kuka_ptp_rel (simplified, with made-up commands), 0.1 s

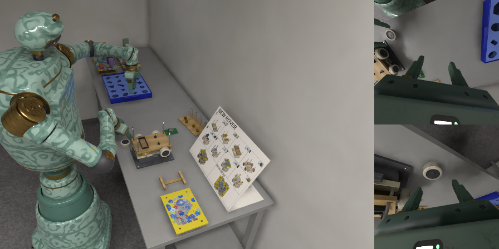R joints 49 2 -90 100 48 -86 66, 321 153 66, 29 42 -86, -83 55 -1, 74. L joints 41 73 -34 122 121 -122 68, 372 372 225, 0 0 -100, 26 97 0, 61. Torso joints 367. Base. Camera 447 -1028 1008, 14 79 -59, 99 -13 6

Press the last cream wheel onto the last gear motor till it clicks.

R: PTP_REL {A1 -0.04, A2 -0.13, A3 -0.01, A4 -0.22, A5 -0.07, A6 0.10, A7 -0.07}
